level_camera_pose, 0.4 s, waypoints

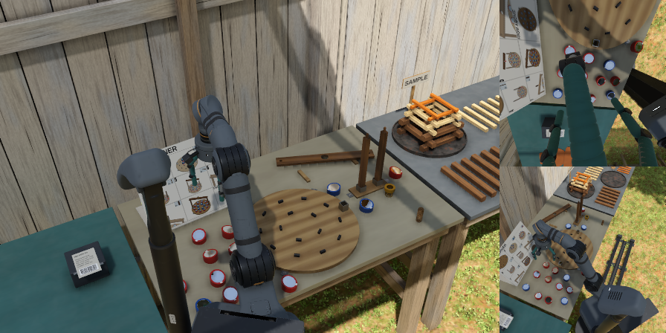R -158 1124 1332, 0 100 0, 98 0 -20, 128. Base. Camera 1409, -3 62 79, 100 4 0
R460781583500600500598500480128 B500500500

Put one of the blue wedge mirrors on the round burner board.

B575404628
